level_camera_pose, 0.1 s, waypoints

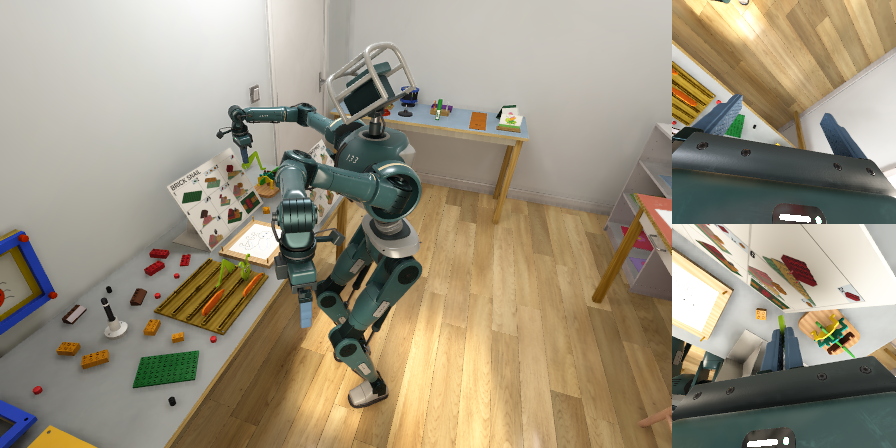R -383 701 1574, 7 100 4, -52 0 85, 5. L -59 569 577, 0 100 0, 27 0 -96, 110. Base. Camera 932, 2 55 84, 100 -3 0
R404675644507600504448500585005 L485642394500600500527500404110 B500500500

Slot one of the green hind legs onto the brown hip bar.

R405675652504600503433500575000
